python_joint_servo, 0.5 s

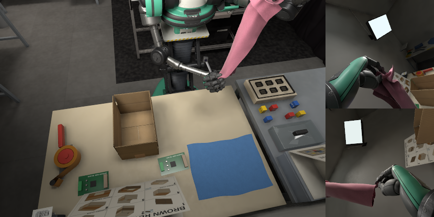R joints 28 -4 -48 79 65 74 43, 525 10 1147, 53 25 81, 41 -91 1, 0, tips 15 56 118, 23 53 125, 4 51 124, -12 49 122, -28 51 110. L joints 98 36 -38 84 105 -67 -10, 502 61 1449, 29 -60 -74, -32 67 -67, 0, tips 17 -48 121, 29 -56 125, 4 -55 125, -13 -51 122, -28 -53 109. Torso joints 297. Base. Camera 964 -307 1711, -50 9 -86, 17 99 0
right.servo_j([0.487, -0.074, -0.832, 1.383, 1.127, 1.291, 0.745])
right.gripper.move(0.000)
right.move_thumb(0.015, 0.056, 0.118)
right.move_index(0.023, 0.053, 0.125)
right.move_middle(0.004, 0.051, 0.124)
right.move_ring(-0.012, 0.049, 0.122)
right.move_little(-0.028, 0.051, 0.110)
left.servo_j([1.715, 0.632, -0.665, 1.469, 1.827, -1.164, -0.178])
left.gripper.move(0.000)
left.move_thumb(0.017, -0.048, 0.121)
left.move_index(0.029, -0.056, 0.125)
left.move_middle(0.004, -0.055, 0.125)
left.move_ring(-0.013, -0.051, 0.122)
left.move_little(-0.028, -0.053, 0.109)
torso.move(0.297)
base.move(0.000, 0.000, 0.000)

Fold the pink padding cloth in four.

right.servo_j([0.419, 0.147, -0.792, 1.596, 1.168, 1.025, 0.721])
right.move_thumb(0.019, 0.075, 0.105)
right.move_index(0.019, 0.034, 0.116)
right.move_middle(0.005, 0.043, 0.120)
right.move_little(-0.028, 0.052, 0.110)
left.servo_j([1.630, 0.687, -0.641, 1.550, 1.839, -1.129, -0.193])
left.move_thumb(0.020, -0.076, 0.103)
left.move_index(0.020, -0.038, 0.116)
left.move_middle(0.005, -0.045, 0.120)
left.move_ring(-0.013, -0.052, 0.122)
